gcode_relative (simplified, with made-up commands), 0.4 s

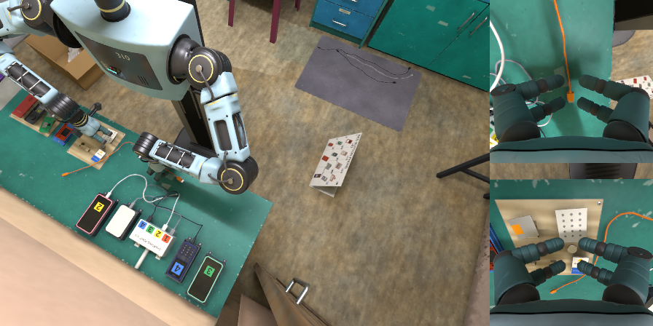R 245 -226 849, 0 0 -100, 9 100 0, 16, tips 19 -16 109, 19 16 109, -19 16 109, -19 -16 109. L 261 83 840, 0 0 -100, -95 31 0, 16, tips 19 16 109, 19 -16 109, -19 -16 109, -19 16 109. Base. Camera 424 477 1774, -30 -13 -95, -38 93 -1

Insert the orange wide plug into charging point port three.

T1 G91 G1 X39.7 Y-8.3 Z-4.0 A1.1 B-7.0 C-11.4 S16.0
T2 G91 G1 X0.0 Y0.0 Z0.0 A0.0 B0.0 C0.0 S16.4
